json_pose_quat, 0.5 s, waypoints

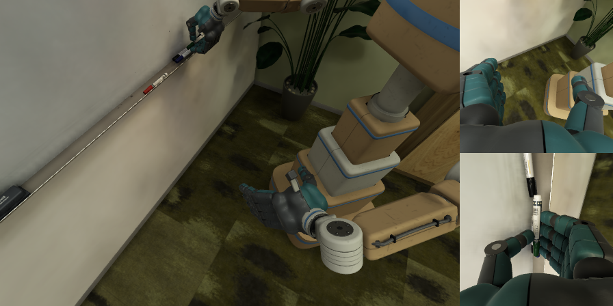R 583 -585 913, 42 -47 -77, -55 55 -63, 10, tips 0 -17 176, 43 18 182, 14 18 182, -14 18 182, -43 18 182. L 497 178 874, 3 -79 -62, -97 -18 19, 155, tips 0 92 181, 43 -89 184, 14 -89 184, -14 -89 184, -43 -89 184. Camera 718 432 1478, -16 -55 -82, -96 27 1
{"right": {"position": [0.583, -0.585, 0.913], "rotation": [0.112, -0.354, 0.873, -0.317], "gripper": 0.010, "thumb": [0.000, -0.017, 0.176], "index": [0.043, 0.018, 0.182], "middle": [0.014, 0.018, 0.182], "ring": [-0.014, 0.018, 0.182], "little": [-0.043, 0.018, 0.182]}, "left": {"position": [0.497, 0.178, 0.874], "rotation": [0.340, 0.717, -0.542, 0.276], "gripper": 0.155, "thumb": [0.000, 0.092, 0.181], "index": [0.043, -0.089, 0.184], "middle": [0.014, -0.089, 0.184], "ring": [-0.014, -0.089, 0.184], "little": [-0.043, -0.089, 0.184]}}

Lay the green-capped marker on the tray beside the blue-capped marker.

{"right": {"position": [0.650, -0.509, 0.909], "rotation": [0.096, -0.360, 0.887, -0.271], "gripper": 0.000, "thumb": [0.000, -0.006, 0.172], "index": [0.043, 0.012, 0.180], "middle": [0.014, 0.010, 0.179], "ring": [-0.014, 0.010, 0.179], "little": [-0.043, 0.010, 0.179]}, "left": {"position": [0.497, 0.178, 0.873], "rotation": [0.341, 0.717, -0.542, 0.276], "index": [0.043, -0.090, 0.184], "middle": [0.014, -0.088, 0.184], "ring": [-0.014, -0.088, 0.184], "little": [-0.043, -0.088, 0.184]}}
